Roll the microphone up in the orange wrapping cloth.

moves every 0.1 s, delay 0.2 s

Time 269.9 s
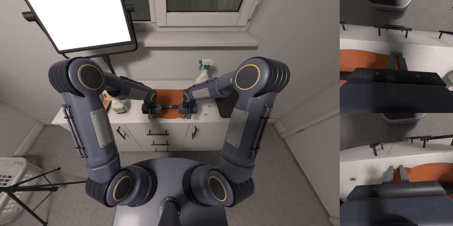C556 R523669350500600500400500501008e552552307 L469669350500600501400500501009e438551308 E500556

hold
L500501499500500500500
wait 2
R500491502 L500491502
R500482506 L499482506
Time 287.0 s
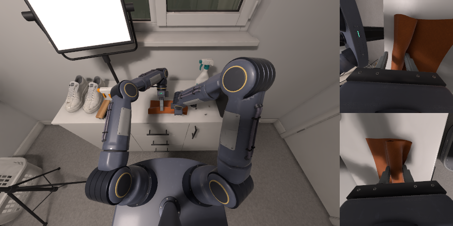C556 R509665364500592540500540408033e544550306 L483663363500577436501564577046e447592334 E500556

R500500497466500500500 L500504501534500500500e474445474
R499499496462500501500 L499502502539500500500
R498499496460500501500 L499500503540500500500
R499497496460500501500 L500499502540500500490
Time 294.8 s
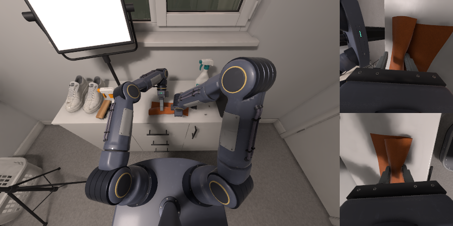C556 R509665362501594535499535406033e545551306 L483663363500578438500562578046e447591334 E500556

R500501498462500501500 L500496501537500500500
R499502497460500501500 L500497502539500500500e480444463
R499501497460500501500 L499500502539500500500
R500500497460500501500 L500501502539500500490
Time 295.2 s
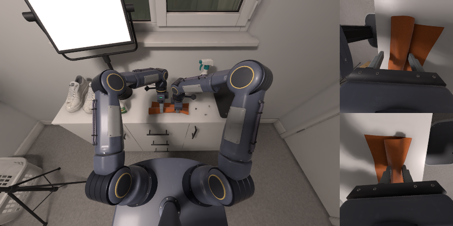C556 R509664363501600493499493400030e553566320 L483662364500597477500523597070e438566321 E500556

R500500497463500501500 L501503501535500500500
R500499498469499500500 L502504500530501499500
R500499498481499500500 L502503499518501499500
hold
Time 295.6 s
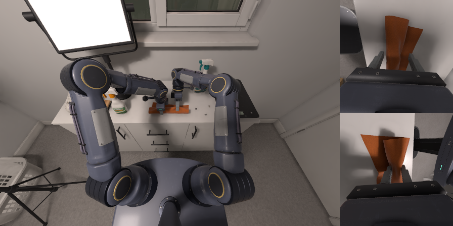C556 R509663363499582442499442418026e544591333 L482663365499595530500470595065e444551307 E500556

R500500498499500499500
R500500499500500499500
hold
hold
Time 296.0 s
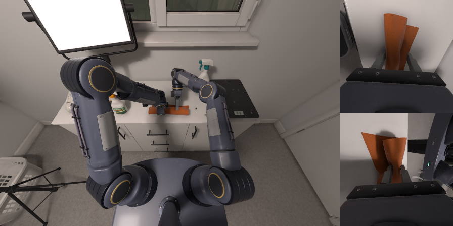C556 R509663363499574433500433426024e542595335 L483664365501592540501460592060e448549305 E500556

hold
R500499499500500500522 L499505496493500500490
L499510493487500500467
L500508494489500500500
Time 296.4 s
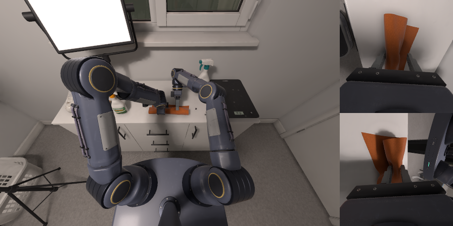C556 R509663363499574433500433426024e542596335 L482665364500594534501466594060e446550307 E500556

hold
hold
hold
hold
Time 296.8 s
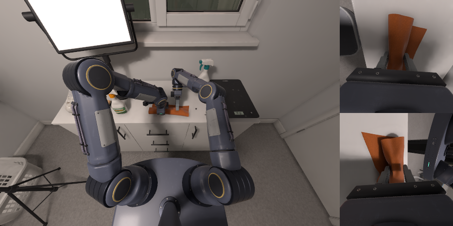C556 R509663363499574433500433426046e542596335 L483667363500596528501472596033e443553310 E500556

R500499499502500500506 L499499500498500500500
R500498499513500500500 L499498500489500500500
R500496499525500500518 L500498499479500500500
R501496499534500500500 L500497498470500500500
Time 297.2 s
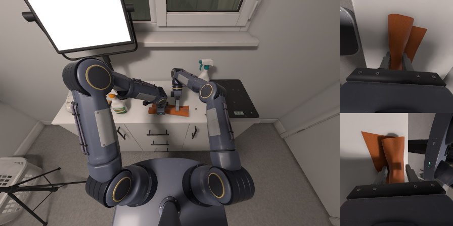C556 R509663363500582443500443418059e544591333 L482666363500599517501483599032e441555311 E500556

R500498499537500500496 L501496498466500500500
R500502500538500500500 L501495499464500499500
R500506500537500500500 L501495498464500500500
R500507499533500500484 L499495498465500500500
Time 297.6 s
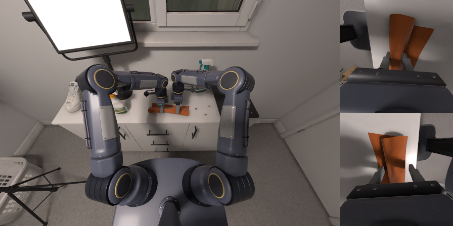C556 R509663363501600493499493400068e553565319 L483665363500595468501532595032e439571325 E500556

R499508498527500500500 L500495499469500500500
R499507497518500501473 L499497499477500501500
R499504498508499501500 L500499498489500501500
R500500499 L500499498
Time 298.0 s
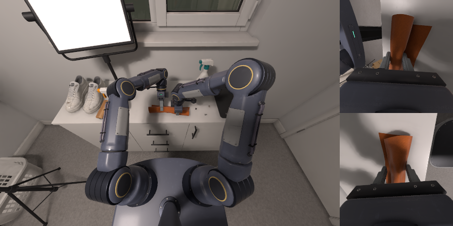C556 R509666362501597525499525403040e548553309 L483663363500576435501565576032e448594335 E500556

hold
L500499499500501500514
hold
hold
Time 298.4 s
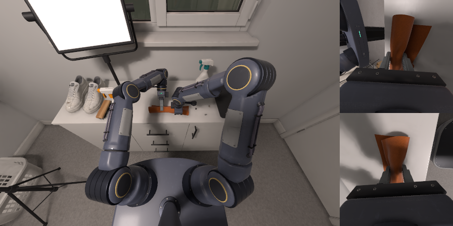C556 R509667362500596527500527404032e547553309 L483663363499575433501567575032e449595335 E500556

R499499499501500500500
hold
hold
R501499500494500500500 L500498499507500500506
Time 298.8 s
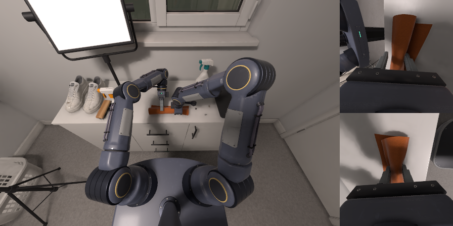C556 R509667362500596528500528404032e546553308 L483663363499574433501567574046e449595335 E500556

R501499500483500500500 L500496500519500500500
R500498499474500500500 L499496500529500500518
R499496498468500500500 L499497500536500500500
R499495498465500501500 L500499500538500500496
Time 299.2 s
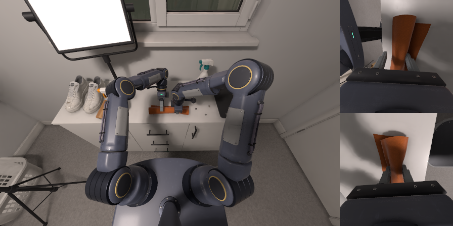C556 R509666363501600506499506400032e552559315 L483663363499588453501547588066e443580330 E500556

R500495498463500501500 L500503500538500500500
R500495498463500500500 L500506499536500500484
R500496498466500500500 L500508498530500499500
R500496499472500500500 L501509498523500499473e514482483
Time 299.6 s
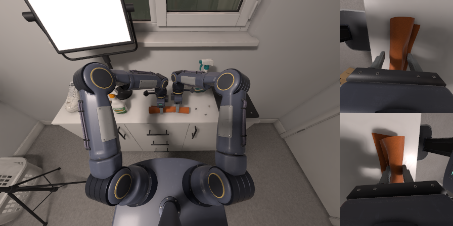C556 R509664362499589455500455411032e549580329 L482664363499600506501494600054e439558315 E500556

R501498499484500499500 L501506498513500499500
R500499498494500499500
hold
R501499499500500500514
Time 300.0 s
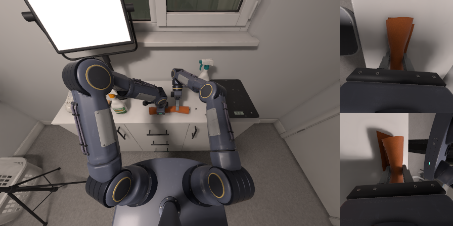C556 R508663362499574433500433426032e542595334 L482667363500596528500472596033e443553309 E500556

hold
hold
R500499499
hold
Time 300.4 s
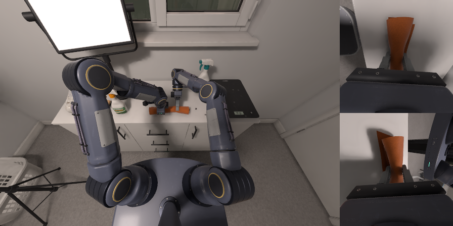C556 R509663362499575433499433425039e542595334 L482667363500596527500473596032e443553310 E500556

hold
R500499499502500500506 L500499499499500500500
R500497499512500500500 L500498500489500500500
R500496500524500499518 L500498500478500500500
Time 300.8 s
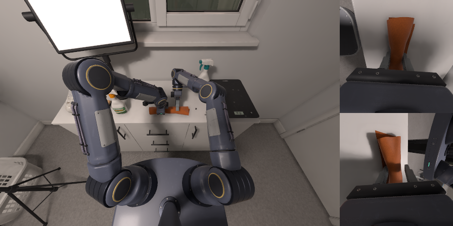C556 R509663362499575434500434425052e542594334 L482667363500596527501473596032e443553310 E500556

R500496500533500499500 L500497499470500500500
R500498500538500500496 L501496498466500500500
R501501500539500500500e518446463 L501495498464500499500
R500504500538500500500 L501495498463500499500
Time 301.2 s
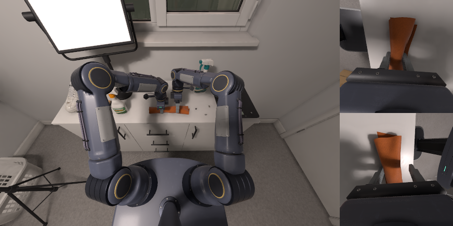C556 R509663363500596472499472404070e551570323 L483666363499599488500512599032e438566321 E500556

R500508499533499500484 L500495498465500500500
R499509498527499501500 L500495498469500501500
R499507497518500501500 L499497498477500501500
R499503498508500501500
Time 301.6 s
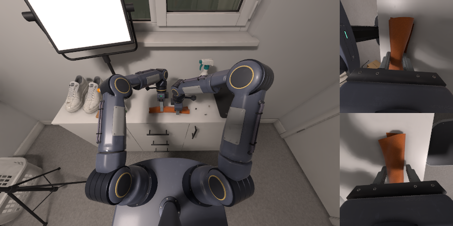C556 R509666363500597524499524403054e550555310 L483663363500578437501563578032e446589333 E500556

R499500499 L500499499
L500498499500500500500
hold
hold
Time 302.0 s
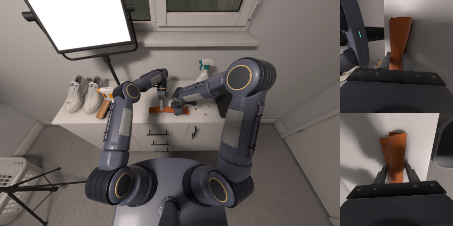C556 R509666362500596528499528404054e547553309 L483663363500575433501567575032e449595335 E500556

hold
R500499500500500500473
R500499501 L500499499500500500514
hold
hold
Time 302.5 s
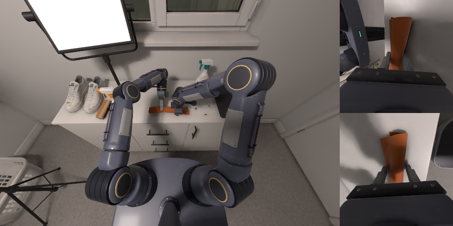C556 R509666363500596527499527404050e547553309 L483663363500574433500567574032e449595335 E500556

hold
hold
L500499499
L500499499500501500500
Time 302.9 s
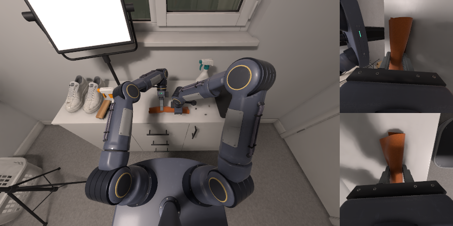C556 R509666363500596527499527404033e547553309 L483663363500574433500567574032e449595335 E500556

hold
R500499499499500500500 L500499499502500500514
R500500501493500499500 L500497501514500500500
R500501503487500500500 L499496505527500500500
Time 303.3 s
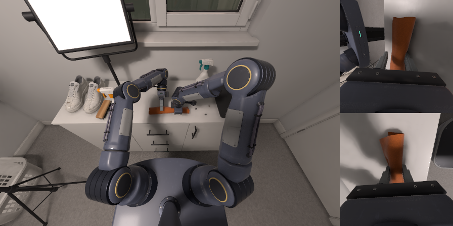C556 R509666363500596527499527404032e547553309 L483663362499575433501567575057e449595335 E500556

R500501503483500500500 L497489505534500500500
R500501502482500500500 L495482504538500500500
R500501501483500501500 L494479502538500500500
R500500500489500501500 L496485500524500499500
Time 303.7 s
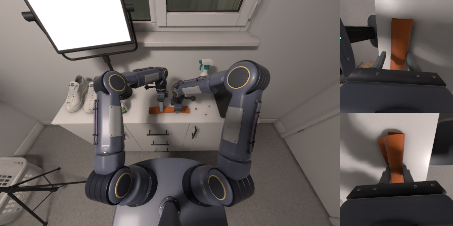C556 R509667364501600504499504400032e552561316 L482659365499596474501526596060e439569323 E500556

R500500500 L500494499508500499500
hold
hold
hold
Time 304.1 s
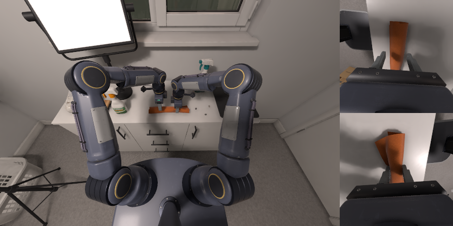C556 R509667365500600494499494400032e552565320 L481655365500600495501505600060e436559315 E500556

R500499499500500500524 L500500499500500500496
hold
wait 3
L500499499
hold
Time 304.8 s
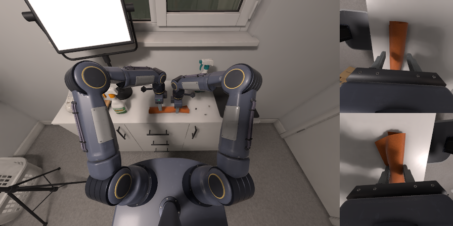C556 R509667365500600494499494400050e552565320 L481656365500600495501505600060e436559315 E500556

hold
R501495499501500500500 L498497498501500500500
R504479499503500500500 L490489495503500500500
R507465497504500500500 L483481490505500500524
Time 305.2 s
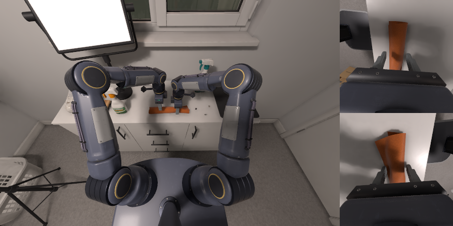C556 R509667365500600495499495400056e553564319 L480655365500600495501505600056e435559315 E500556

R511459492503500500500 L481476483
R516460485502500500524 L482475478502500500500
R523463477 L483475475
R527464469 L483475474
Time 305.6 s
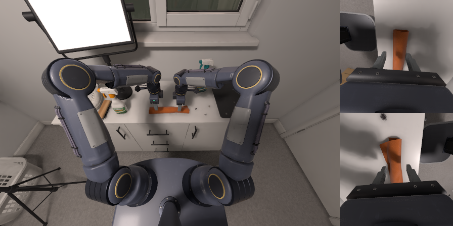C556 R515649360500600500499500400056e558555309 L472645358500600501501499600059e429551305 E500556

R529464465 L482475475
R527468468500500499500 L484478477
R516482481 L491487486
hold
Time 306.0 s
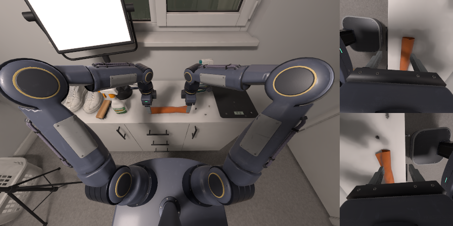C556 R525637349500600500499500400080e567544292 L466636349500600501501499600080e423544292 E500556

hold
hold
hold
hold
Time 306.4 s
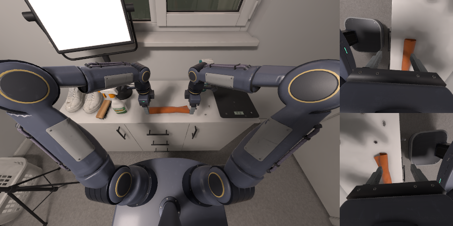C556 R526636347500600500499500400080e568544290 L465635348500600500501500600080e422544291 E500556

hold
hold
hold
hold
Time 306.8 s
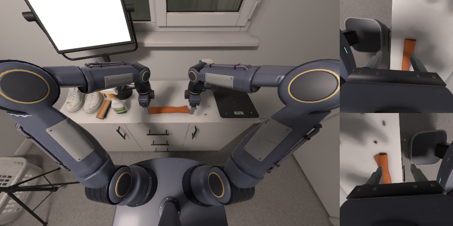C556 R526635347500600500499500400080e568544290 L465635348500600500501500600080e422544291 E500556

hold
hold
hold
hold
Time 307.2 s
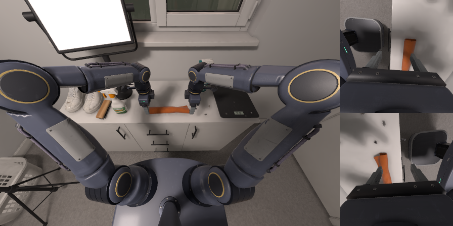C556 R526635348500600500499500400080e568544290 L465635348500600500501500600080e422544291 E500556

done
